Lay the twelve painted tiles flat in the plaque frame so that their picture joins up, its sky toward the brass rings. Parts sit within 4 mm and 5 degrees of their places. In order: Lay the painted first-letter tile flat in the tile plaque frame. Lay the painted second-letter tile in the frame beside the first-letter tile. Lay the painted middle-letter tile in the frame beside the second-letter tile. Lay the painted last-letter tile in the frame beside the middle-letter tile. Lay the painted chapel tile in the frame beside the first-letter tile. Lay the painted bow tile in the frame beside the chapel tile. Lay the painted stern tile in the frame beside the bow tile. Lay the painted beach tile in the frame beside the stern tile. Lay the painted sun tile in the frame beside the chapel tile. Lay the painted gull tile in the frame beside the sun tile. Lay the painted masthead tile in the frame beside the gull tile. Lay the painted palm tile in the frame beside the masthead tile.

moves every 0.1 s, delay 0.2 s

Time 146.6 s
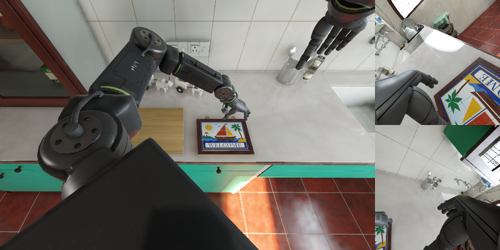C555 R568550334500600500572500570080t513490603i518589604m503590605r489590602l476588586e572498244 L548635358500600501400500497081t512511603i520411604m505410605r492466555l482467550e460554352 E546555

L475493490
hold
L495501497
L498500498500500500500
hold
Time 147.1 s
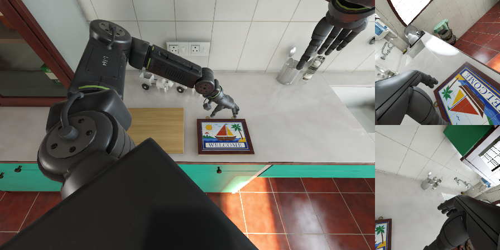C555 R569550334500600500572500570080t513490603i518589604m503590605r489590602l476588586e572498244 L537630355501600500400501499081t512511603i520411604m505410605r492466555l482467550e448553350 E546555

hold
hold
hold
hold
hold
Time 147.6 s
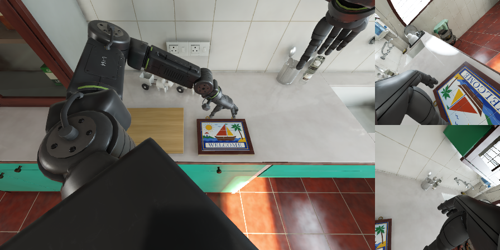C555 R568550334500600500572500570080t513490603i518589604m503590605r489590602l476588586e572498244 L537630355501600500400501499081t512511603i520411604m505410605r492466555l482467550e447553350 E546555

hold
hold
hold
hold
hold
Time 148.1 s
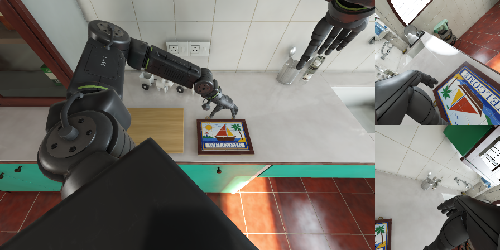C555 R568550334500600500572500570080t513490603i518589604m503590605r489590602l476588586e572498244 L537630355501600500400501499081t512511603i520411604m505410605r492466555l482467550e447553350 E546555

hold
hold
hold
hold
hold
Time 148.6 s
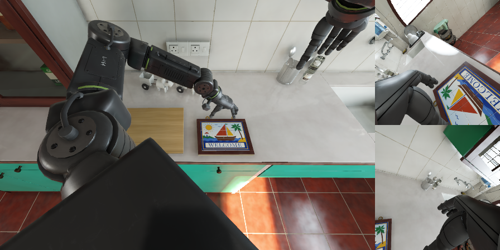C555 R568550334500600500572500570080t513490603i518589604m503590605r489590602l476588586e572498244 L537630355501600500400501499081t512511603i520411604m505410605r492466555l482467550e447553350 E546555

done
